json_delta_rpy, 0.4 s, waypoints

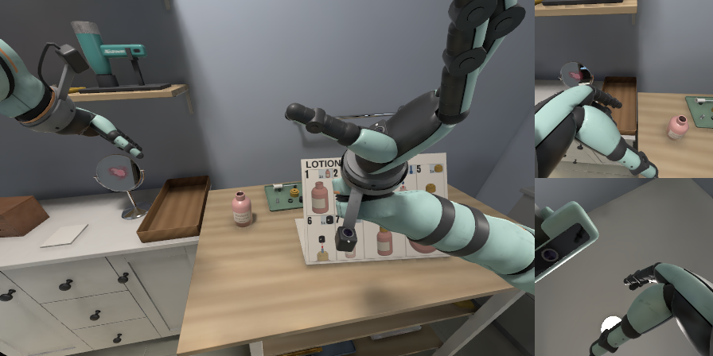R 352 -23 496, -31 74 60, -38 -67 63, 81, tips 13 -11 103, 18 89 104, 3 90 105. L 533 316 361, 30 -55 -78, -73 -65 19, 61, tips 13 11 103, 13 -89 104, 5 -37 63. Base. Camera 215 13 498, 85 12 -51, 13 -99 -3

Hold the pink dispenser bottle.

{"right": {"position": {"x": 97.9, "y": 22.6, "z": 0.0}, "rotation": {"roll": 22.8, "pitch": 42.4, "yaw": 23.7}, "thumb": {"thumb_x": -0.2, "thumb_y": 0.2, "thumb_z": 0.1}, "index": {"index_x": 0.0, "index_y": -0.1, "index_z": 0.1}, "middle": {"middle_x": -0.1, "middle_y": -0.1, "middle_z": 0.0}}, "left": {"position": {"x": -0.3, "y": -0.7, "z": 0.1}, "grip": 0.76, "thumb": {"thumb_x": -0.1, "thumb_y": -0.3, "thumb_z": 0.1}, "index": {"index_x": 0.6, "index_y": -0.1, "index_z": 0.4}, "middle": {"middle_x": 0.0, "middle_y": 0.0, "middle_z": -0.1}}}
